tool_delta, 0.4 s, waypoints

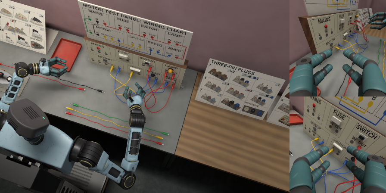R -26 1470 667, -9 32 94, 89 -40 22, 37, tips 18 -27 131, 19 27 131, -19 26 131, -19 -26 131. L -418 1473 800, 92 29 26, 27 0 -96, 23, tips 19 19 131, 19 -20 131, -19 -19 131, -19 19 131. Base. Camera 1682, 2 92 39, 100 -2 0

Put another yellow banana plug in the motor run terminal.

R534326501562513501501t500499500i500499500m500500500r500500500 L500500500500500500499t500500500i500500500m500500500r500500500
